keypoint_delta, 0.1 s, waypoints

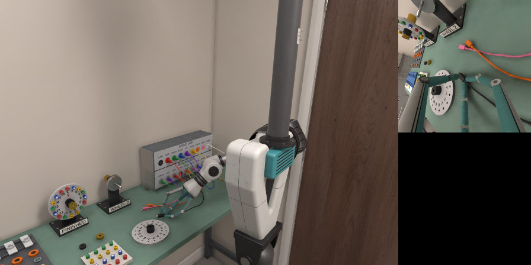R -138 702 1025, -72 67 -21, 64 74 19, 14, tips 0 -22 199, 8 5 200, -8 4 200. Base. Camera 716, 1 29 96, 100 -2 0

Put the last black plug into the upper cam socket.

R500501500503504501498497498t500500499i484494495m516496494 B500500500
